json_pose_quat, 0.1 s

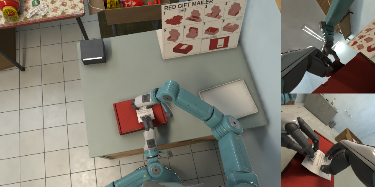R 498 -8 891, 0 0 -100, 19 98 0, 31, tips 15 24 124, 21 70 125, 4 70 125. L 437 -13 895, 91 5 -42, -42 -2 -91, 0, tips 16 -41 123, 23 -51 124, 3 -51 123. Base. Camera 235 53 1952, 30 -6 -95, -18 -98 0
{"right": {"position": [0.498, -0.008, 0.891], "rotation": [0.000, -0.095, -0.995, 0.000], "gripper": 0.031, "thumb": [0.015, 0.024, 0.124], "index": [0.021, 0.070, 0.125], "middle": [0.004, 0.070, 0.125]}, "left": {"position": [0.437, -0.013, 0.895], "rotation": [0.392, -0.611, 0.578, -0.371], "gripper": 0.000, "thumb": [0.016, -0.041, 0.123], "index": [0.023, -0.051, 0.124], "middle": [0.003, -0.051, 0.123]}, "base": [0.000, 0.000, 0.000]}

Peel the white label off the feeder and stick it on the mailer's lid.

{"right": {"position": [0.496, -0.008, 0.881], "rotation": [-0.001, -0.095, -0.995, -0.003], "index": [0.021, 0.069, 0.125]}, "left": {"rotation": [0.392, -0.612, 0.579, -0.370], "thumb": [0.017, -0.064, 0.112], "index": [0.019, -0.038, 0.118], "middle": [0.004, -0.043, 0.119]}}
